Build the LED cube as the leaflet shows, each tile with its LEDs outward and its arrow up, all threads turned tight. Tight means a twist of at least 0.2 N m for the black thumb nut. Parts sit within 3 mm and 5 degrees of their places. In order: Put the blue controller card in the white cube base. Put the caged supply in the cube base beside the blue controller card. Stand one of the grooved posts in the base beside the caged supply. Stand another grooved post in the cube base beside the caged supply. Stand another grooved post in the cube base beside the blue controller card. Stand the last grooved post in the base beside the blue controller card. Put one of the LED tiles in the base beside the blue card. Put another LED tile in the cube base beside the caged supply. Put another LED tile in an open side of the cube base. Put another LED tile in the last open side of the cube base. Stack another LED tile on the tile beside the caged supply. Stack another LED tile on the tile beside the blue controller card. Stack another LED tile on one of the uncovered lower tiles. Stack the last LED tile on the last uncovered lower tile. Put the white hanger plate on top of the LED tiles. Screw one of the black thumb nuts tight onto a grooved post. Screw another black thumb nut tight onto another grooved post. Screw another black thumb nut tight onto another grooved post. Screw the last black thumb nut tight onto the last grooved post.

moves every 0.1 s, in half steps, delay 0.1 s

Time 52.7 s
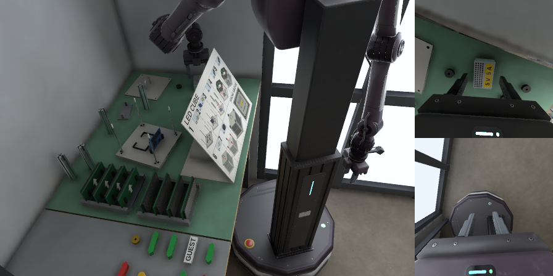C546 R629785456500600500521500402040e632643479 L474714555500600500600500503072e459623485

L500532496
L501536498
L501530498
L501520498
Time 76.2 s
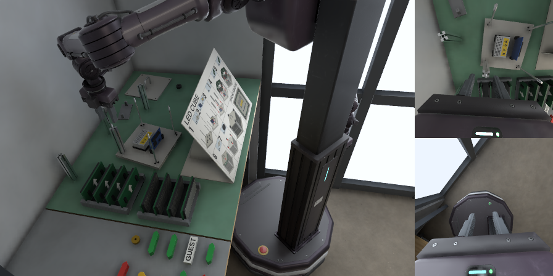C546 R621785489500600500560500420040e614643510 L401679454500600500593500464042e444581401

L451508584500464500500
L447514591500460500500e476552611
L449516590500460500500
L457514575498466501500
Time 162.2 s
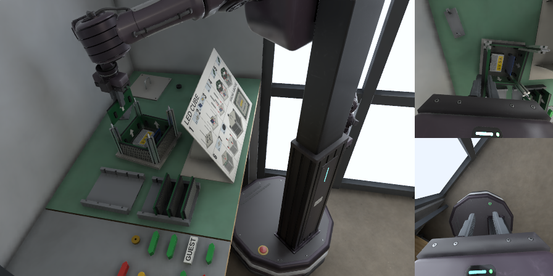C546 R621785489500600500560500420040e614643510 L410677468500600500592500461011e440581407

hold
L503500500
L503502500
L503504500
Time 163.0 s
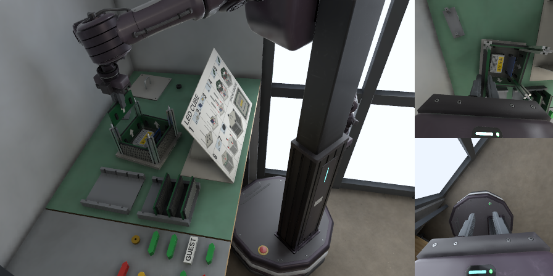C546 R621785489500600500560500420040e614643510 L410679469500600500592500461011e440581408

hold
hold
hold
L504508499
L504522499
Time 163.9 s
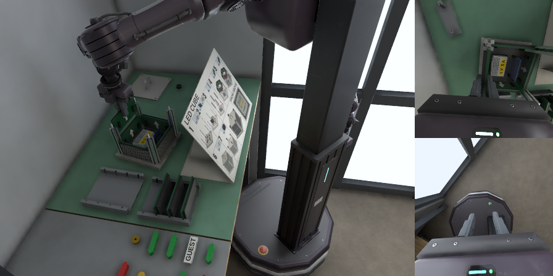C546 R621785489500600500560500420040e614643510 L410690468500600500592500461011e440585411

L504522499
L504514499
hold
hold
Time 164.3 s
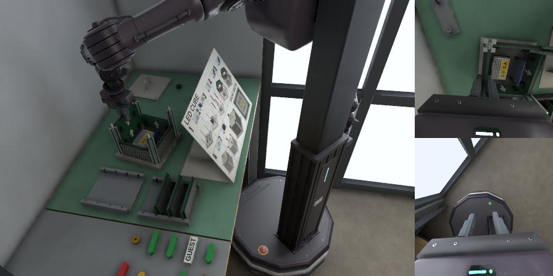C546 R621785489500600500560500420040e614643510 L410695469500600500592500461011e440588412

hold
L502500499500500500513
hold
hold
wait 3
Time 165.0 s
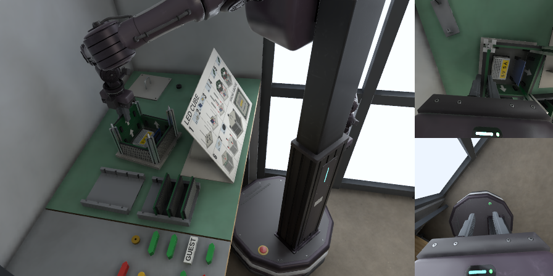C546 R621785489500600500560500420040e614643510 L410695468500600500592500461021e440588412

hold
hold
L504482499500500500504
L504466499
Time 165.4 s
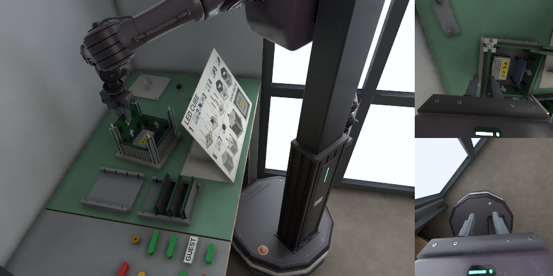C546 R621785489500600500560500420040e614643510 L410695468500600500592500461024e440588412

L505448497
L507440490
L522450465500496500500
L536468440500494500500
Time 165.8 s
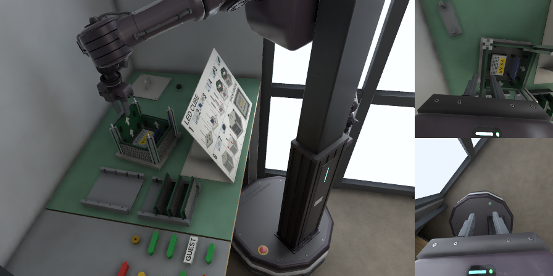C546 R621785489500600500560500420040e614643510 L410685467500600500592500461028e440583409

L547476415500494500500
L555478402500494500500
L559480397500492500500e546416438
L559484397502492499500e552424446
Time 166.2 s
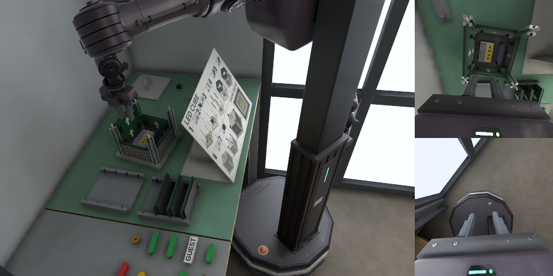C546 R621785489500600500560500420040e614643510 L419680450500600500594500465028e447569395

L557504401502494499500
L555526402500494500500
L555540402500492500500
L554544403500492500500
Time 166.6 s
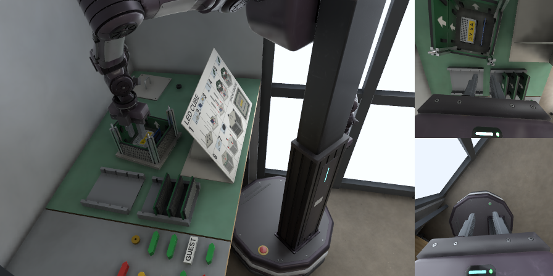C546 R621785489500600500560500420040e614643510 L432681428500600500596500471028e456554386

L554544403500494500500
L552544404500494500500
L545544419500494500500
L536542437500496500500
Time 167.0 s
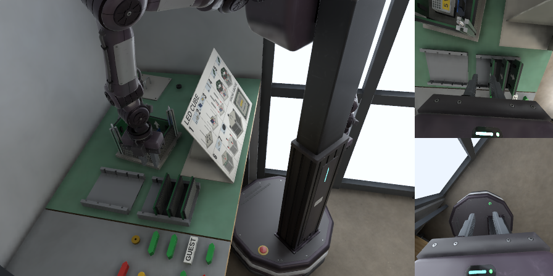C546 R621785489500600500560500420040e614643511 L443691406500600500597500476028e458550386

L523536464
L510530486500498500500
L502516499
hold
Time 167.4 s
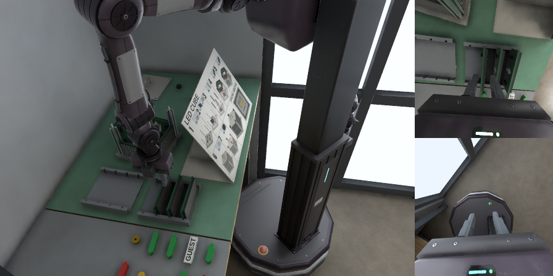C546 R621785489500600500560500420040e614643511 L448700397500600501598500478028e455555387

hold
hold
hold
hold
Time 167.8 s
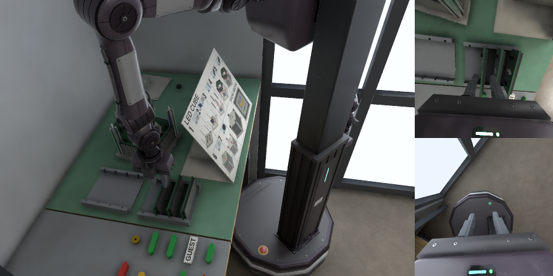C546 R621785489500600500560500420040e614643510 L448700397500600500598500478028e455556387

L501500502
hold
L501500502
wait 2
L501512502
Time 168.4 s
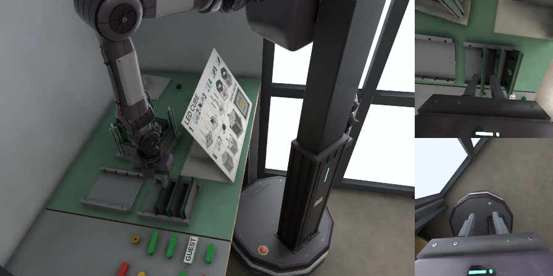C546 R621785489500600500560500420040e614643510 L448700397500600500598500478028e455556387

L501528502
L503544500
L502554499
L500544500
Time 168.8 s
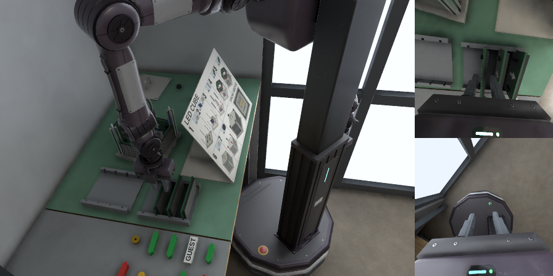C546 R621785489500600500560500420040e614643510 L448708397500600501598500478028e452562389

L501526502
L504512499
hold
L503498500
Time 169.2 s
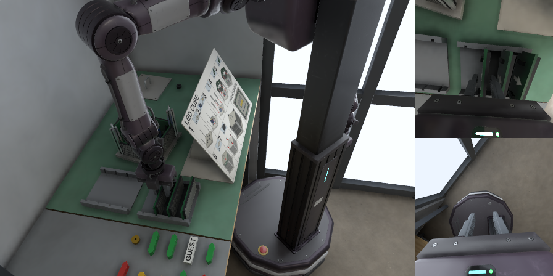C546 R621785489500600500560500420040e614643511 L448714397500600500598500478028e449569392

hold
L501498502498500501472
hold
hold
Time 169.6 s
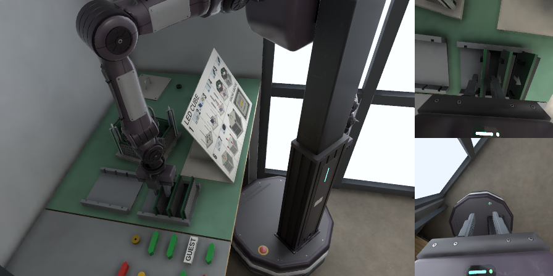C546 R621785489500600500560500420040e614643510 L448714397500600500598500478028e449569392

hold
hold
hold
hold
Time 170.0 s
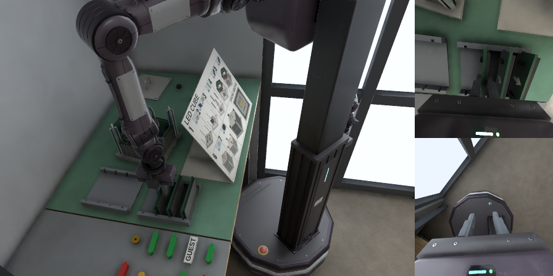C546 R621785489500600500560500420040e614643510 L448714397500600500598500478011e449569392

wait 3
L502486499
L503470500
L502448503
L501428512503502500500e533438474
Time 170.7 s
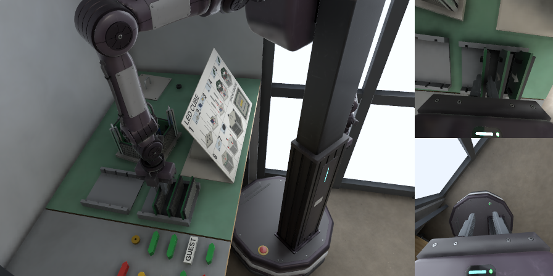C546 R621785489500600500560500420040e614643510 L448709397500600500598500478011e450566391

L499426533502504499500e536440475
L500432559500506500500
L498434577500506500500
L497432588500508500500
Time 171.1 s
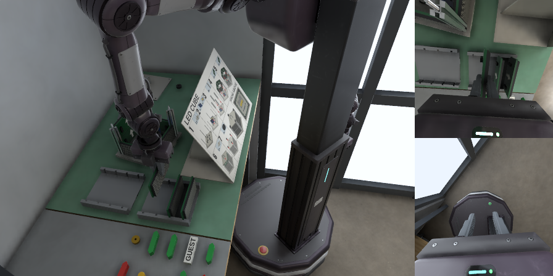C546 R621785489500600500560500420040e614643511 L448694406500600500597500475011e457553386

L496430591500508500500
L496430591500508500500
L498430590500508500500
L498434590500508500500
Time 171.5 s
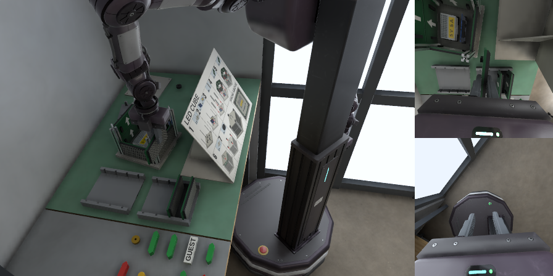C546 R621785489500600500560500420040e614643511 L447678426500600500595501469011e461548384

L497448596500510500500
L496466598500510500500
L497484583499508498500
L498502563
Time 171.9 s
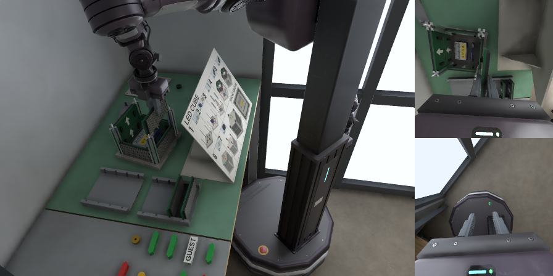C546 R621785489500600500560500420040e614643511 L446668447500600500593500463011e456554386

L501524536500502500500
L504538512501502502500
L506536501
L504526499
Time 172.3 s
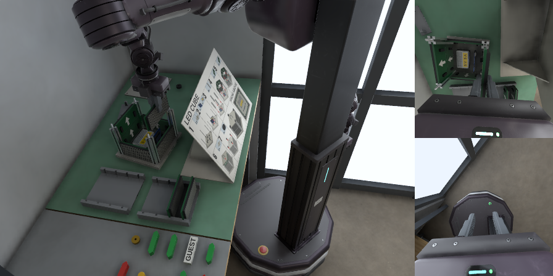C546 R621785489500600500560500420040e614643511 L445674454500600500592500461011e449564392

L502512499
L503502500
hold
hold
hold
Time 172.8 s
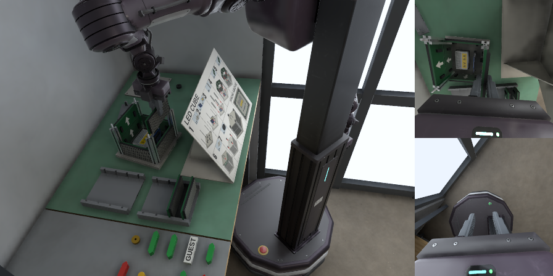C546 R621785489500600500560500420040e614643511 L445677454500600500592500461011e448565393

hold
hold
L503496498
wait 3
L503500500
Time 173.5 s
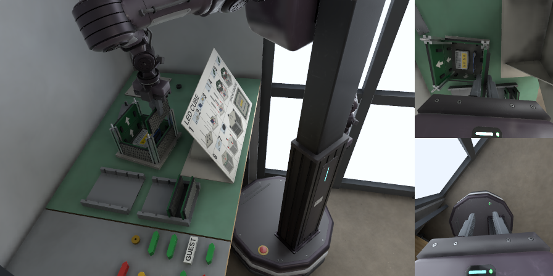C546 R621785489500600500560500420040e614643511 L445677454500600500592500461011e449565393

L503502500
L503504500
L503506500
L504508499
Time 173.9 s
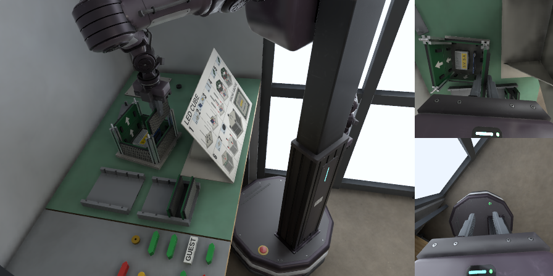C546 R621785489500600500560500420040e614643511 L445678454500600500592500461011e448566393

L503508498
L502506499
hold
hold
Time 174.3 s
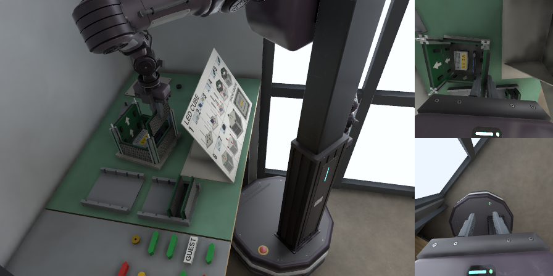C546 R621785489500600500560500420040e614643511 L445680454500600500592500461011e448567393

hold
L504508499
L504522499
L503540500
L503554500
